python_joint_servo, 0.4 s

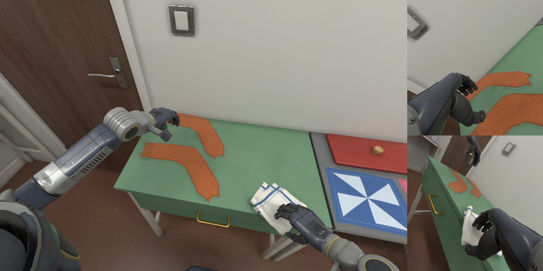R joints 27 -21 11 114 60 -81 -80, 337 -202 825, 26 22 -94, 72 60 34, 45, tips 15 17 125, 21 77 126, 5 77 125, -12 77 122, -27 79 109. L joints 67 56 -84 104 42 -53 20, 554 224 952, 25 -7 -97, -93 25 -26, 52, tips 15 -13 124, 21 -80 125, 4 -80 125, -12 -81 122, -28 -83 109. Torso joints 596. Base. Camera 110 16 1456, 65 13 -74, 19 -98 0
right.servo_j([0.467, -0.365, 0.192, 1.993, 1.039, -1.412, -1.389])
right.gripper.move(0.045)
right.move_thumb(0.015, 0.017, 0.125)
right.move_index(0.021, 0.077, 0.126)
right.move_middle(0.005, 0.077, 0.125)
right.move_ring(-0.012, 0.077, 0.122)
right.move_little(-0.027, 0.079, 0.109)
left.servo_j([1.166, 0.980, -1.463, 1.811, 0.725, -0.926, 0.355])
left.gripper.move(0.052)
left.move_thumb(0.015, -0.013, 0.124)
left.move_index(0.021, -0.080, 0.125)
left.move_middle(0.004, -0.080, 0.125)
left.move_ring(-0.012, -0.081, 0.122)
left.move_little(-0.028, -0.083, 0.109)
torso.move(0.596)
base.move(0.000, 0.000, 0.000)

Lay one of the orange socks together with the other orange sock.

right.servo_j([0.483, -0.356, 0.241, 2.100, 1.034, -1.500, -1.299])
right.move_middle(0.004, 0.077, 0.125)
left.move_thumb(0.015, -0.014, 0.124)
left.move_middle(0.004, -0.081, 0.125)
left.move_little(-0.028, -0.082, 0.109)
